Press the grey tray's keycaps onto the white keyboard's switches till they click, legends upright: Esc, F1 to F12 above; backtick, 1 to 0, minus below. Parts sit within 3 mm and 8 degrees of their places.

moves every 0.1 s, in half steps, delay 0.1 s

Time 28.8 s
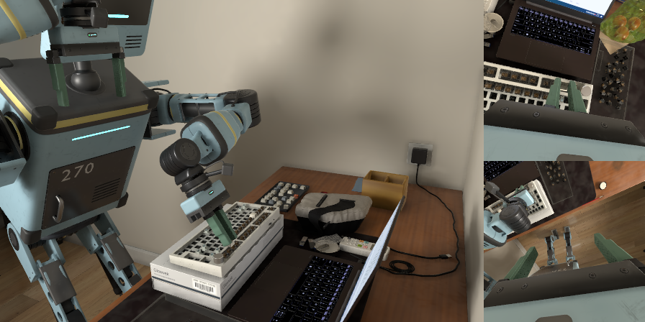C518 R430531434500600499439500421110e372512397 L490613442549584474453500412015e499553523

L500514500
L500514500
L500512500
L500508500
L502506499500500500510
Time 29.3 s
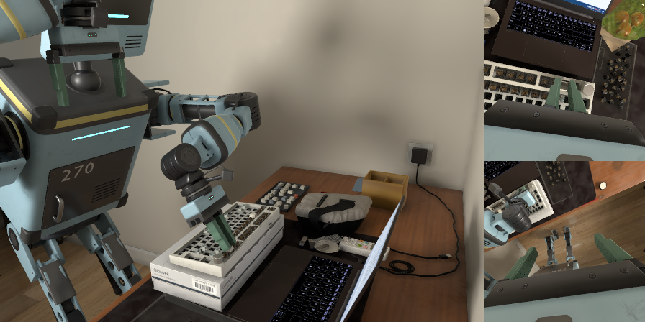C518 R430531434500600499439500421110e372512397 L489616442548584474453499412015e499555523

L500504500500500500503
hold
hold
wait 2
L502498499
L504490499
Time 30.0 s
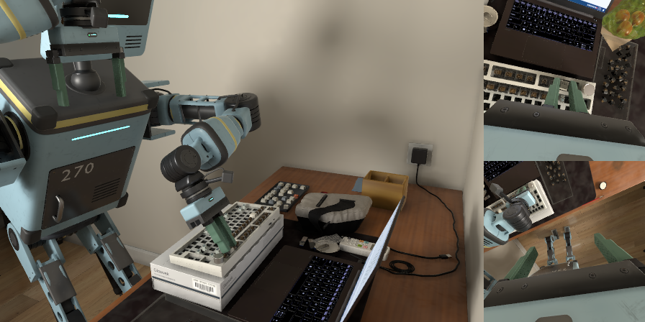C518 R430531434500600499439500421110e372512397 L489617442548584474453499412018e499555523

L506484498
L503488497
hold
hold
hold
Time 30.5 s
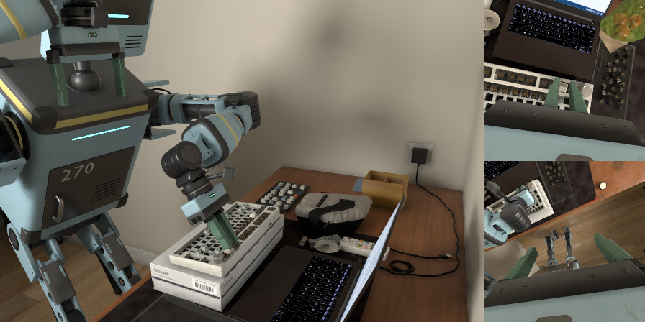C518 R430531434500600499439500421110e372512397 L490614441548584474453499412018e499554523

L500500500500500500482
hold
hold
hold
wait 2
L499504498
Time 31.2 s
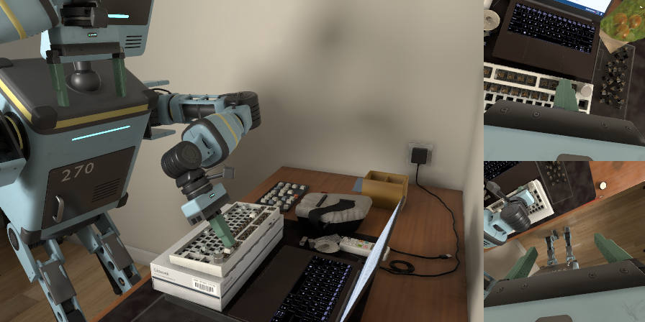C518 R430531434500600499439500421110e372512397 L490614441548584474453499412000e499554523

L499510498
L502516499
L504518499
L504520499
L506526498
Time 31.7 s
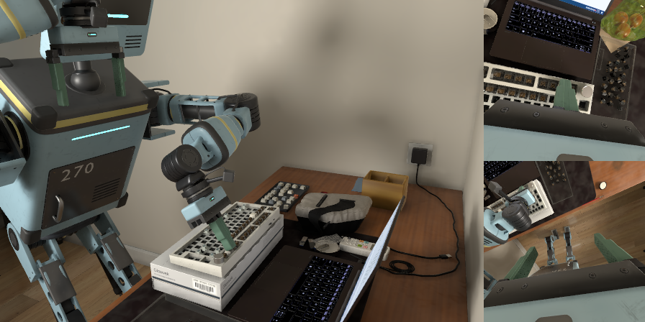C518 R429531434501600499439500421110e372512397 L490616441548583473453499412000e499556523

L506530498
hold
hold
L506506500
L506484500
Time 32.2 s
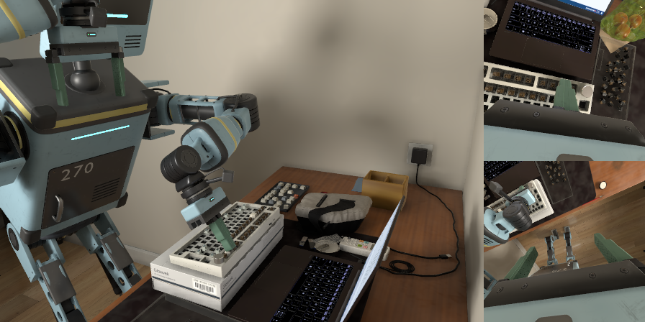C518 R429531435501600499439500421110e372513397 L490616441549583473453499412000e499556523

L508472504
L505470515e508478516
L508474537499492503500e511476528
L518476559500482506519
L526480584499474511500
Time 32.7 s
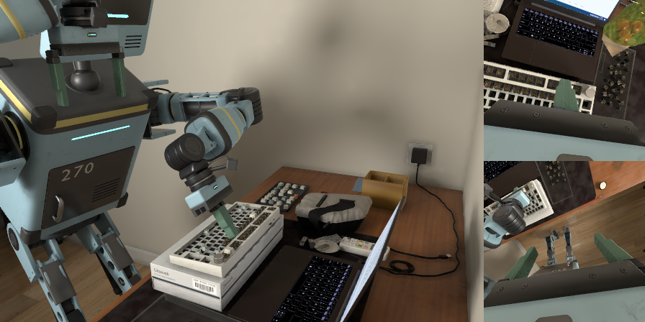C518 R430530434501600499439500421110e372512397 L493609448548585476459498409006e502550529

L532492607500468513500
L535494617501466510500
L533500618501466510500e520496592
L532504616501464510500
L533506618503464508500
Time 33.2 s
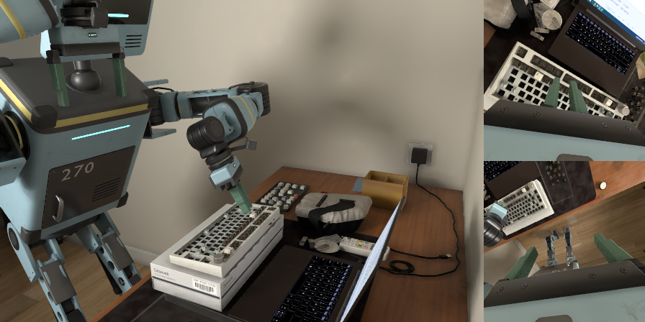C518 R430531434500600499439500421110e372512397 L501608476544589489485495401019e508550549

L533508618503464508500
L533514618503464508500
L532516616504464505500e490504596
L531516616505464503500
L531518616504464501500
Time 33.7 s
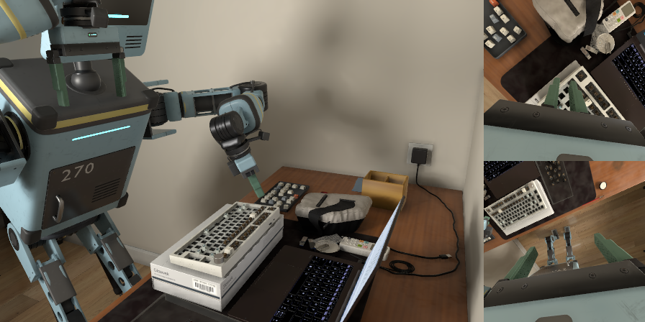C518 R430531434501600499439500421110e372513397 L510611507540592505520497402019e508553577

L531522616504464501500
L532526614504464501500
L530528614504464499500
L529532613505464496500
L529536611505464496500
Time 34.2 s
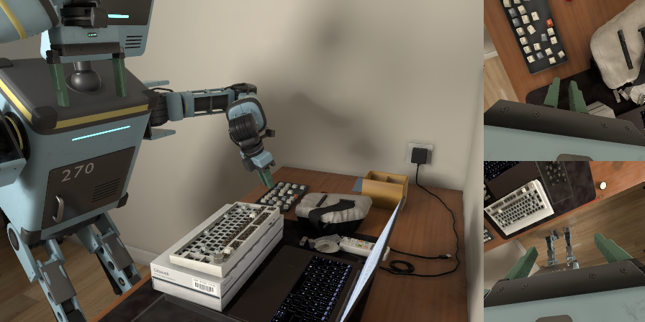C518 R430531434501600499439500421110e372513397 L520619542535591523554500416019e498558606

L529542606505466496500
L527548601506466494500
L521550582506466494500
L513546559506470494500
L508540535506476494500
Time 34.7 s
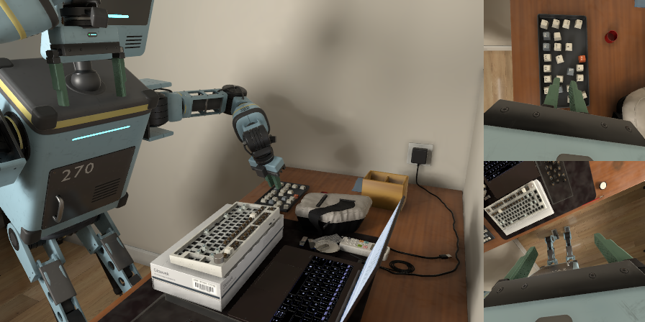C518 R430531434501600499439500421110e372513397 L526630565530588536576501435019e490561617

L504532518504482494500e509500491
L500522506501490496500
L501512502
hold
L500502500
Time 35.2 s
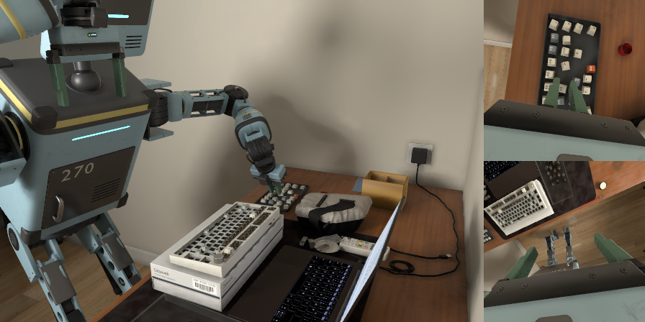C518 R430531434501600499439500421110e372512397 L527637569529586541583499444019e491562616

hold
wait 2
L501504497501500502500
L501508496
L501510496
L499514498498502501500
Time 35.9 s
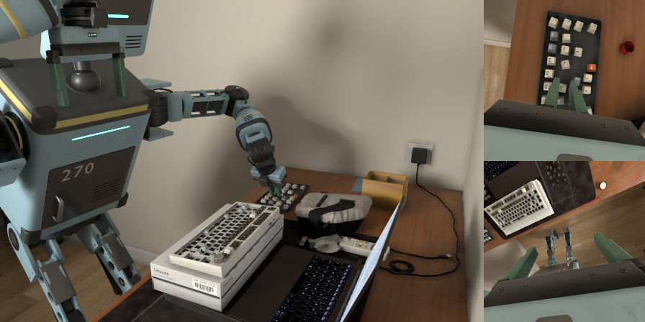C518 R430531434500600499439500421110e372512397 L527638568528587541583500444019e491562615

L500514500
L501514502500500500500
L500510500
L500506500
hold
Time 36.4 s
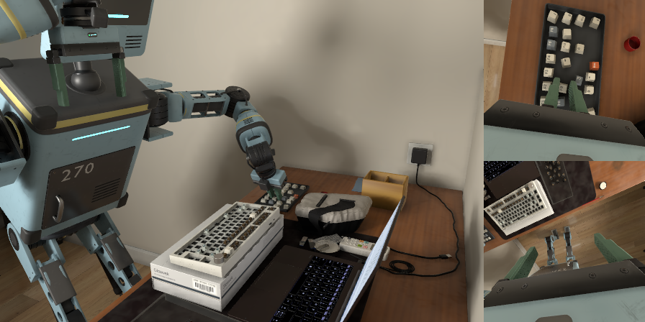C518 R430531434500600499439500421110e372512397 L527641568528587541583500444019e492563614

hold
L499500498500500500497
hold
L500500500500500500497
hold
hold
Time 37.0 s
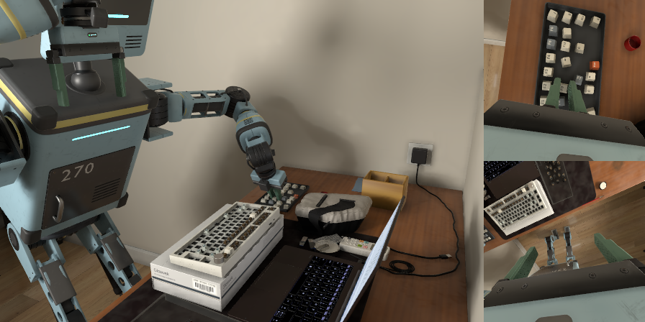C518 R430531434500600499439500421110e372512397 L527642568528587541583500444016e492563614

hold
L499488498
L497472492501502502500
L494458477499518511500
L492450458497538522500
L487442430496556533500
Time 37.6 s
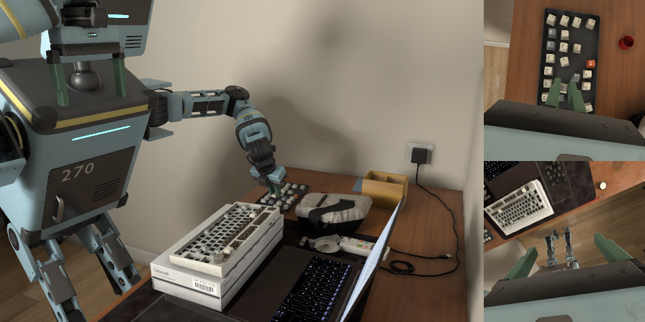C518 R430531434500600499439500421110e372513397 L526636566527588539579502439016e492562614

L479442406496568537500
L476448390493574536500e533476455
L474454384490576533500
L473460380489578529500
L470466379487580525500
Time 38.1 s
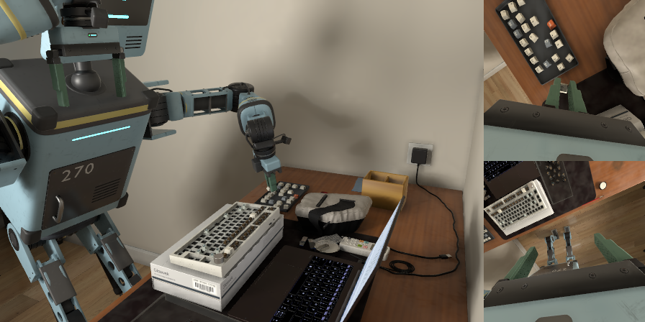C518 R430531434500600499439500421110e372513397 L521622540517596520525516404016e498557605

L468470380484580522500
L468472378483580518500e526488434
L466476379481582513500e523490431
L466476379478582510500e519490430
L466478379477580508500
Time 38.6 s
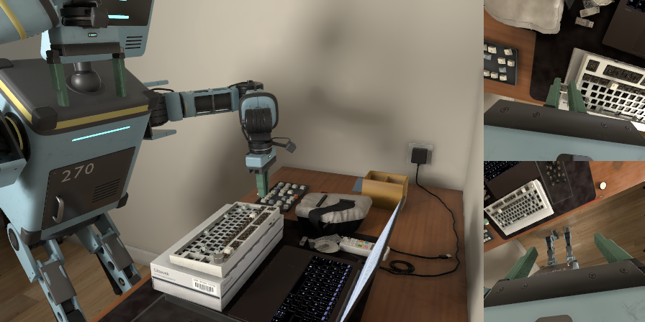C518 R430531434500600499439500421110e372513397 L511613507505600498450501414016e506554586

L464482379476580504500
L462486380472580499500
L464488379469578496500
L462494380468578492500e502516425
L464500386466576488500e499518433
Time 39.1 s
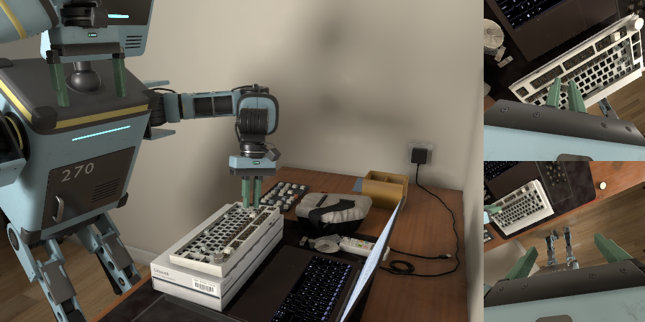C518 R430531434500600499439500421110e372513397 L501608474493597475404486474016e509555565

L468506405468572485500e497524446
L476510428467566484500
L484516453472554484500
L490518470479538488500
L495516485487520494500
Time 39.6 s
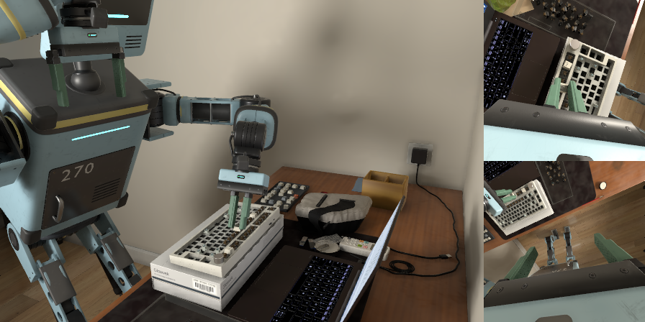C518 R430531434500600499439500421110e372512397 L492611450482588455409503542016e509563552

L500512494
L500508500
L500504500500500500500
hold
hold
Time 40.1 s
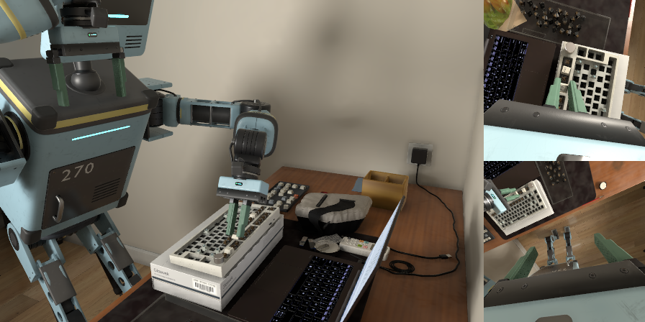C518 R430531434500600499439500421110e372512397 L492613449481586453412506547016e509565552

hold
L500510500
L500518500502500499500
L500518500
L500512500
L500510500
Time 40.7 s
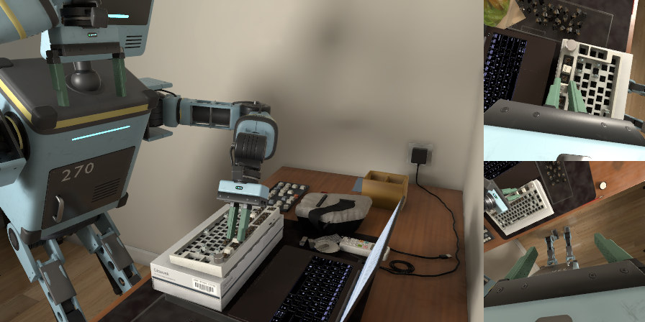C518 R430531434500600499439500421110e372512397 L492616449481587454412506547016e508566551

L500506500500500500503
L500504500
hold
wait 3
L500498500
L500490500
